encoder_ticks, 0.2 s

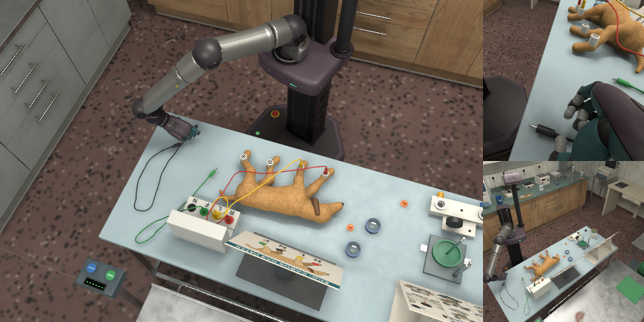R joints 17 72 -20 60 -144 -94 49, 483 -168 27, -41 -4 -91, -10 99 1, 14, tips 17 27 107, 17 67 108, 6 44 74, -10 40 66, -21 39 59. Torso joints 704. Camera 1026 688 1547, -32 -35 -88, -64 77 -7
2243,2867,1820,2734,409,983,2607,14,17,27,107,17,67,108,6,44,74,-10,40,66,-21,39,59,704

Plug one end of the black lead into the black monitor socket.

2241,2879,1815,2766,403,1018,2575,14,17,26,107,17,67,108,6,44,75,-10,41,66,-21,39,59,704
